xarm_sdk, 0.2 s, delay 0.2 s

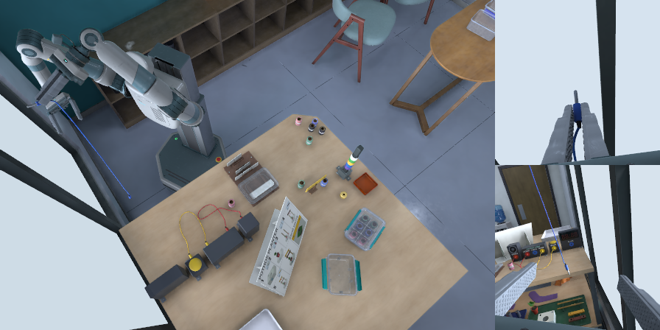R 411 -331 309, 50 84 -21, 78 -54 -33, 128. L 511 39 904, 90 -27 -34, -29 -96 0, 13. Base. Camera 739 950 1786, -35 -21 -91, -48 88 -2
right.set_servo_cartesian([410.9, -331.5, 308.5, -122.4, -67.3, -0.2])
right.set_gripper_position(850)
left.set_servo_cartesian([511.0, 38.6, 903.9, 179.8, -70.2, -16.4])
left.set_gripper_position(84)
base.move(0.0, 0.0, 0.0)

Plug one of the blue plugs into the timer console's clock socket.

right.set_servo_cartesian([410.9, -331.4, 308.6, -122.6, -67.3, 0.0])
left.set_servo_cartesian([510.8, 38.5, 904.1, 179.8, -70.2, -16.4])
left.set_gripper_position(0)
base.move(0.0, 0.1, 0.0)
